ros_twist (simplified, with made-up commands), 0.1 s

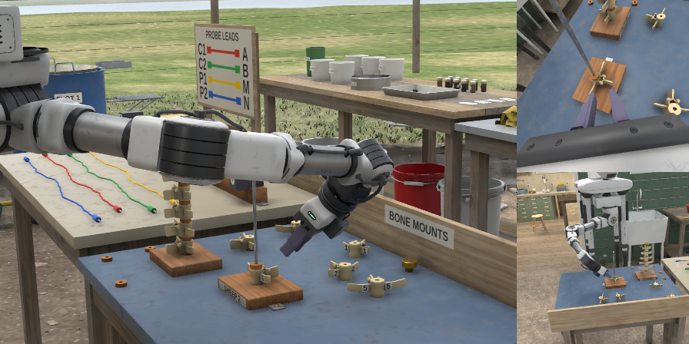R 685 -134 99, -29 61 -74, 90 43 0, 24. Base. Camera -126 -1349 546, 51 83 -21, 85 -53 -3

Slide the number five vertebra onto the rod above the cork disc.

twist: {linear: {x: 0.075, y: -0.022, z: 0.001}, angular: {x: -0.13, y: -0.07, z: 1.05}}
gripper: {position: 0.024}
cmd_vel: {linear: {x: 0.000, y: 0.000}, angular: {z: 0.00}}
